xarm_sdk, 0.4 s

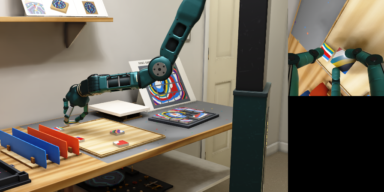R 633 14 76, 48 -20 -85, -79 32 -52, 48, tips 0 -37 152, 26 15 154, -26 15 153. Base. Camera -233 1374 479, 35 -92 -19, -93 -36 0
arm.set_servo_cartesian([633.3, 13.8, 75.7, -148.5, 0.0, -112.3])
arm.set_gripper_position(275)
arm.move_thumb(0.0, -36.5, 152.1)
arm.move_index(25.8, 14.9, 153.5)
arm.move_middle(-26.2, 15.1, 153.4)
base.move(0.0, 0.0, 0.0)

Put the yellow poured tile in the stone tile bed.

arm.set_servo_cartesian([562.7, -88.8, 111.4, -144.7, -0.2, -131.7])
arm.set_gripper_position(191)
arm.move_thumb(0.0, -36.6, 152.1)
arm.move_index(9.9, 6.0, 146.6)
arm.move_middle(-11.2, 7.1, 147.3)
base.move(-0.1, 0.0, 0.0)
